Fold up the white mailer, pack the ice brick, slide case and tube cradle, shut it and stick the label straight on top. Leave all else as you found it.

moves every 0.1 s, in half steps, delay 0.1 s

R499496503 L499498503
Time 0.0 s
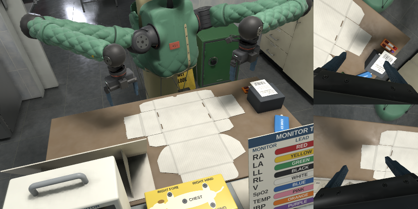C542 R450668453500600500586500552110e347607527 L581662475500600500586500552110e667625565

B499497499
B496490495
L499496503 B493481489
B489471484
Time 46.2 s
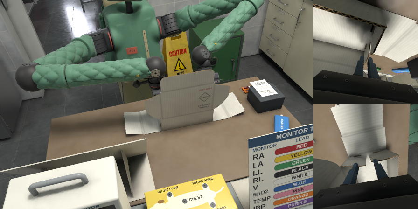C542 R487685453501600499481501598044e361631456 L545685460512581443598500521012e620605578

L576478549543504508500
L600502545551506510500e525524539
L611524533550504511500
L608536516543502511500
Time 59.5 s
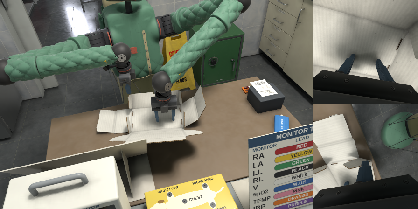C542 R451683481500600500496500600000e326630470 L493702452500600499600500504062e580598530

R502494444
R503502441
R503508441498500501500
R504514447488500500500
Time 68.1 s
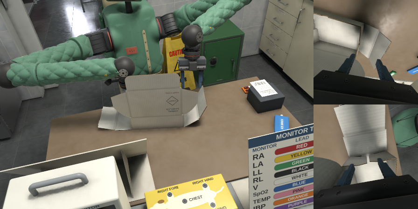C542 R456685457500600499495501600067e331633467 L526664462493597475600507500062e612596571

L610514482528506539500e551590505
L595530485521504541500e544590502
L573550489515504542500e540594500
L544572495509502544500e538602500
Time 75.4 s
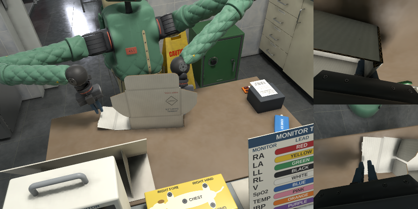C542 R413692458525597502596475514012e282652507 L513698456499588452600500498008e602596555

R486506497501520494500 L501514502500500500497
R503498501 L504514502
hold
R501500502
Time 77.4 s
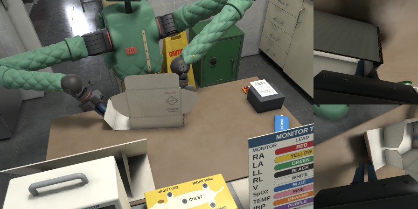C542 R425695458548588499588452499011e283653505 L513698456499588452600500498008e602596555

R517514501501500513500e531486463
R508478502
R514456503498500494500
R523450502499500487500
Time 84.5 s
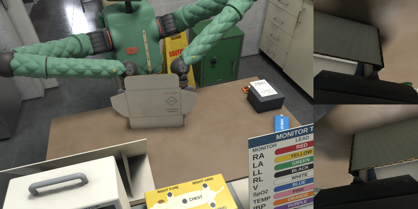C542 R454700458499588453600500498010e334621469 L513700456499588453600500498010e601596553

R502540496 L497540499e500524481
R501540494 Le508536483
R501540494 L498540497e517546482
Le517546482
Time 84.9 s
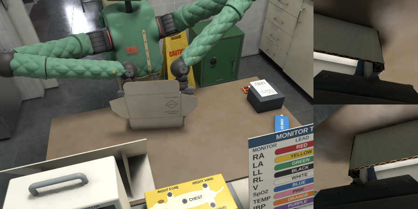C542 R454701458499590457600500498010e334621469 L513701457499590456600500498010e601596552

hold
R502500499500500500500 L502500499500500500500e496498498
hold
L499500498
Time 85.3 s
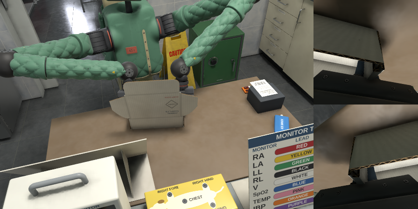C542 R454701458499591459600500498010e333621470 L513701456499591458600500498009e601597553

hold
R500502504
hold
hold
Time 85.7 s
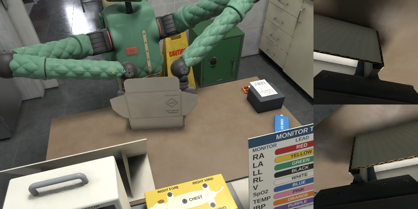C542 R454701458499591459600500498010e333621470 L513700456500591458600500498009e601597553

R500510496488498500500 L497508499489500502500
R500516488481498500500 L497516495482500502500
R501524490482498502500 L497524495482500502500
R500532493 L498530497
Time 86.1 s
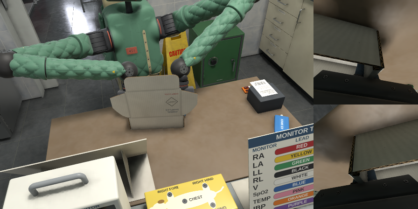C542 R454700457499589454600500498010e334621469 L513700456499589455600500498010e601597553

R500538496 L498536497
R500540496 L496538498
R498542494 L498540497
L498542497
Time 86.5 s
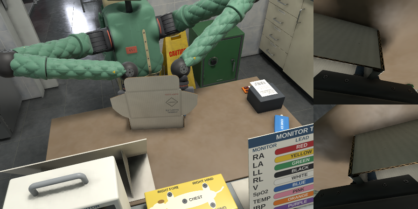C542 R454701457499590456600500498010e334621469 L513700456499589455600500498010e601597552

R499540491
R499540491
hold
hold
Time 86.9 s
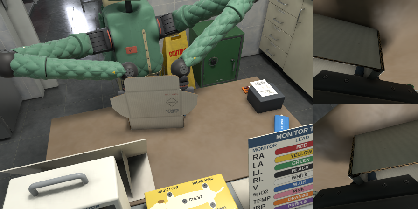C542 R454701458499590456600500498010e334622469 L513701456499589455600500498010e601598552

hold
hold
hold
hold
hold
hold
hold
hold
hold
hold
hold
L498540497
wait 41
R499526491483500499540 L499528498491500501507
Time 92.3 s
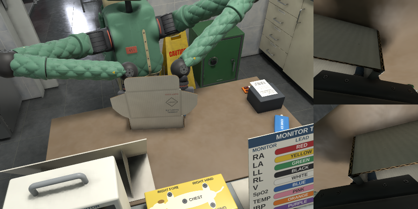C542 R454701458499590457600500498010e334622469 L513701456499590455600500498010e601598552

R499514491483500499540 L498516501494500502500e502510496
R499504491484500501536 L498508501494500502500
R497492495e509488499 L498502501
R498466504500500500500e500480507 L498500501
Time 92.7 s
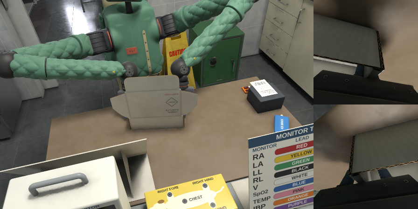C542 R455700457499589454600500499054e333622469 L513701456499590457600500498010e601597553

R500436514516500499500e490476514 L498500501
R503416519526500500500e488474515 L500500500
R505416518529498501500e493478512 L506500498
R507418507529492501500e495486508 L517502494496496500500
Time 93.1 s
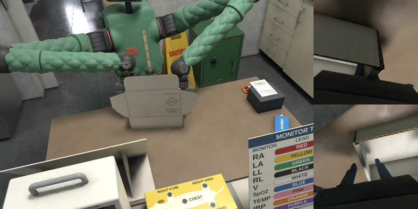C542 R455685460500595469600500499054e330615474 L513700456499589455600500498009e602597554

R507424493528482503500e499492503 L528502489497494499500
R498436471524466504500 L542502480498490501500e519528500
R488446451518450505500 L555502474498488501500e536554501
R483454437513442506500 L565502472497486499500e538554504
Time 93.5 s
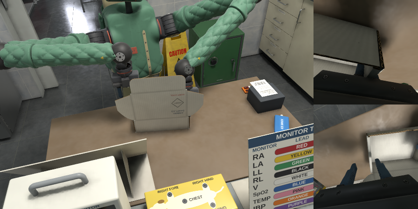C542 R454672455502599485599501517054e329614475 L520700453501589455600501504009e604598555

R487454428512440507500 L569502470497484499500e529540505
R489454417512438507500 L570502469497484499500e517524504
R493454404509436506500 L570502469497484499500e511518502
R503456389504436502500 L564502473497486499500e510516501
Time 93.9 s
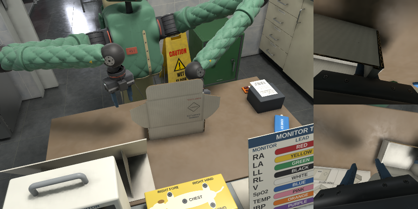C542 R451661436502600495578501563054e330617473 L535700446507589456599500516009e610605558

R511458379500440500500 L554502477496488500500e508518497
R513462380495446496500 L539504482496490500500
R512470397493456493500 L524506489
R508482438494474494500 L511504495
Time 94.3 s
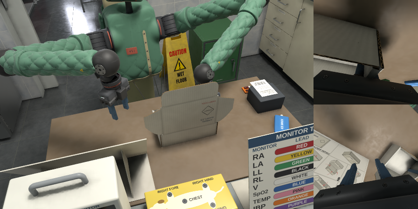C542 R453654414505600496551500586054e336618469 L543700442509590457597501523009e612607559

R503494479 L506504498
hold
R502498503497500499500
L503504501497500499540
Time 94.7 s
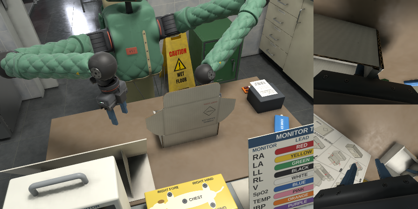C542 R454652409507600495545501589054e339620468 L543700442510589456597501523009e612607559

L500502500497500499540
L498490504500500500540
L496452512511500502540
L497406521526500507532e486472504
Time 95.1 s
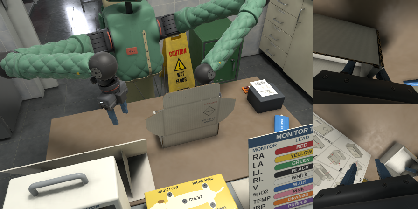C542 R454653408508600495545502590054e338620468 L543699442510590458597501523060e612607559

L502384529534500509500e484468505
L517388534539500508500e491478504
L560434535533502507500e513506513
L606474532526502507500e532528527
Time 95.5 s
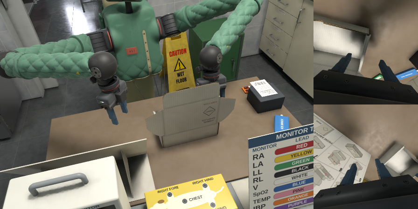C542 R454652409508600494545502590054e338620468 L548676449504598483597500523081e611600565

L633502529523502507500e539540532
L640504522519506504500e536544522
L631504501514516503500e526542507
L629504479509528499500e516542488
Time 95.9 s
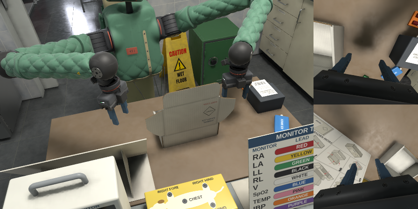C542 R454652409508600494545502589054e338620468 L576678452499600496598501518081e620608573

L625506458504538500500e506542468
L618504443502544499500e498542456
L618506439499546498500e492540446
L613508439498546497500e486538440
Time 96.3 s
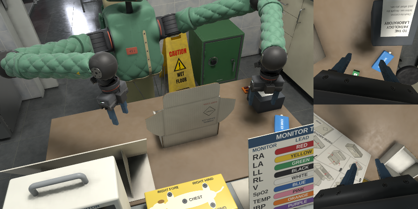C542 R454653409508600494545502589054e338620468 L598679443498600499600502491081e621614570

L595526451498538497500e487542442
L564542463498528497500e488542448
L536534479499516498500
hold
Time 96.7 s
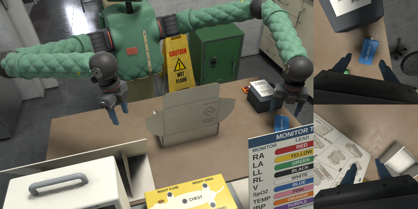C542 R454653409508600494545502589054e338620468 L617686433499600499594501467081e620621562

hold
hold
L498496501499500498500
hold
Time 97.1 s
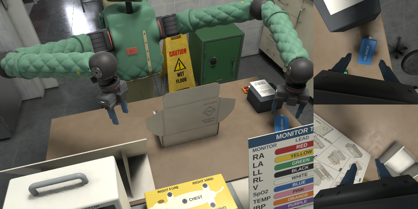C542 R454652409508600494545502589054e338620468 L617686433499600499594500466081e620621561

L500514500
L499540498502500499500
L501556497
L499554498e493528471
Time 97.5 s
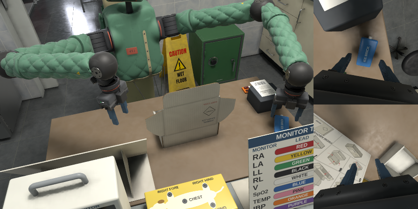C542 R454653409508600494545502589054e338620468 L617692432500600499594500466081e620623561

L500544500
L499536503
L499528503
hold
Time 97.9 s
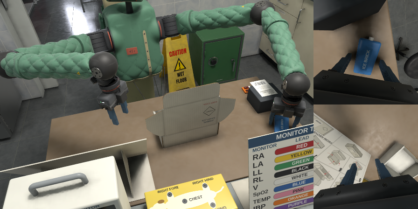C542 R454653409508600494545502589054e338620468 L618701432500600499594500466081e621627559

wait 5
L499496503
hold
hold
L499496503502500499467
hold
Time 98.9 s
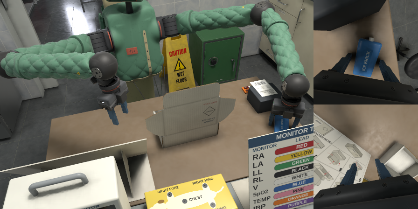C542 R454653409508600494545502589054e338620468 L618702432500600499594500466081e621628559

hold
hold
hold
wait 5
L499472503
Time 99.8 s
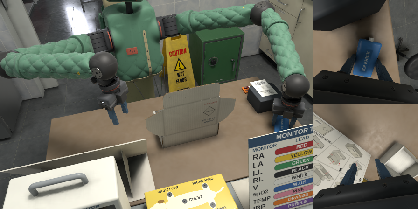C542 R454653409508600494545502589054e338620468 L618702432500600500594500466057e621628559

L499430503e487484487
L493396504e483466492
L480388510500496500500e481462493
L456406524500484500500e486462504
